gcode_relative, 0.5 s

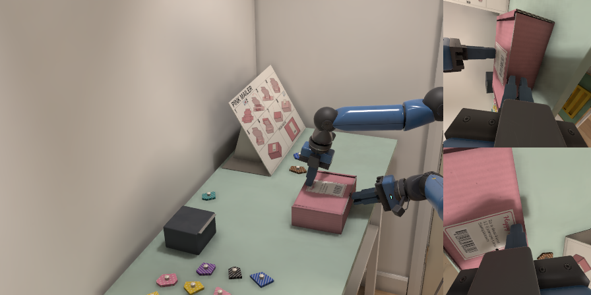R 569 137 84, 20 7 -98, 91 36 21, 0. L 423 93 56, 86 35 -37, -34 -14 -93, 9. Base. Camera -292 1345 964, 64 -62 -45, -71 -70 -6

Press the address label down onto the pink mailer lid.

T1 G91 G1 X-55.0 Y-21.8 Z-1.2
T2 G91 G1 X1.1 Y0.9 Z-1.4 A0.0 B0.0 C0.0 S9.3
